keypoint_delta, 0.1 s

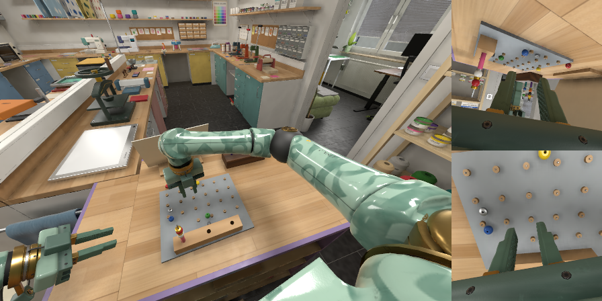R -127 449 306, 1 100 -1, 89 0 45, 28. L -312 440 153, 63 57 53, -64 0 77, 30. Base. Head -25 41. Camera 551, 0 65 76, 100 0 0

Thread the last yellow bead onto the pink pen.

R505520548501500500498499505 L500500500 B500500500
